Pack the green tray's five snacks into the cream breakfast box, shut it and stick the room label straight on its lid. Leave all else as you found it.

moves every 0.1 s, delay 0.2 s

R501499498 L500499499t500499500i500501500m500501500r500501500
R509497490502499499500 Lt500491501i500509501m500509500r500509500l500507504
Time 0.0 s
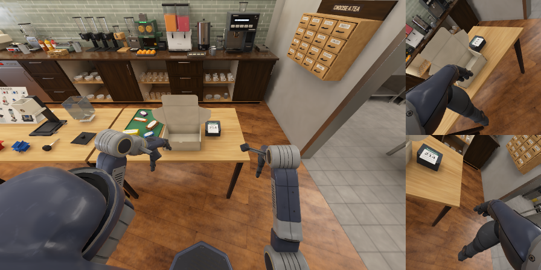C546 R563627333500600500539500592096t515488623i521606624m504606625r487607622l472604602e556627250 L455618335500600500461500408096t515512623i521394624m504394625r487393622l472396602e423626268

R523494477505499498500 Lt500488501i500513501m500512500r500512500l500509505
R532493468507499498500 Li500512501m500512500r500512500l501509504
R534492466507498498500 L501499497t500494500i500505500m500505500r500505500l501504502
R533492466507498498500 Lt500498500i500499500m500501500r500504500l500503501
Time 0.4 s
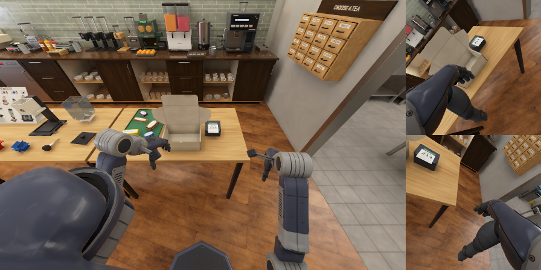C546 R569626326502600505538495592096t515488623i521606624m504606625r487607622l472604602e557629246 L455618335500600500460500408082t515502624i521406625m504404625r488403622l472403606e423626268

R533493467507498497500 Lt500488501i500505500m500502500l500502501
R533493467507498497500 Lt500498500i500499500m500501500l500501500
R533492467507499497500 Lt500490500i500505500m500503500l500501500
R533492467507499497500 Lt500504500i500499500
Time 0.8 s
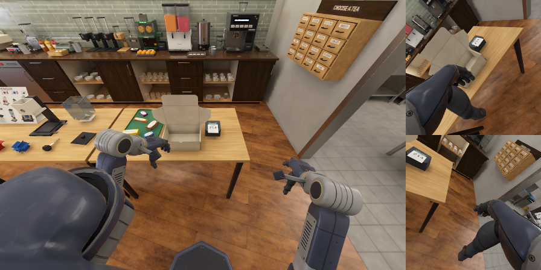C546 R584622313506599516535483592096t515488623i521606624m504606625r487607622l472604602e556633232 L455618335500600500461500408070t515494625i521410626m504408625r488408622l472407608e423626268

R533493467507498498500
R533493467507498498500
R533492468507498497500
R524494476505499498500
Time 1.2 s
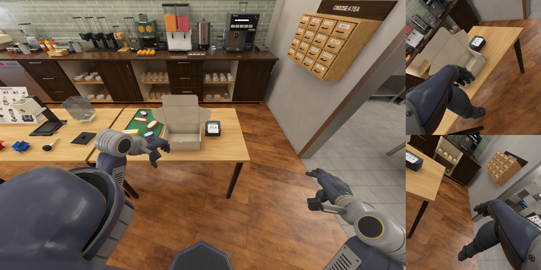C545 R599619299509596527532471590096t515488623i521606624m504606625r487607622l472604602e553634224 L455618335500600500461500408071t515496625i521410626m504410625r488409622l473411609e423626269

R510498489
hold
hold
hold
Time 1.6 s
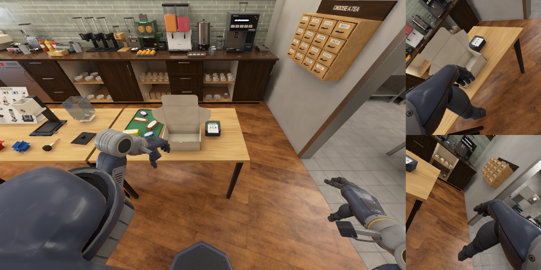C545 R607617291511594533530465589096t515488623i521606624m504606625r487607622l472604602e552634223 L455618336500600500461500408072t515497625i521410626m504410625r488409622l473411609e422626269

hold
L500499498
R500500498
L500499498
hold
